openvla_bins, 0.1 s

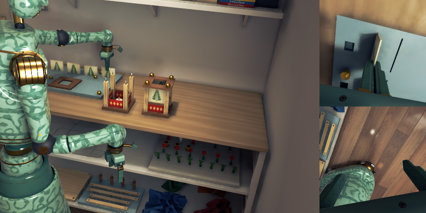R -202 298 1434, -6 88 47, 46 44 -77, 110. L -339 -246 2035, -6 88 47, -25 45 -86, 1. Base. Camera 1625, 6 -88 -47

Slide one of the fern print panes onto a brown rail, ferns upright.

128 128 128 128 128 128 255 129 119 123 127 131 129 0 128 128 128
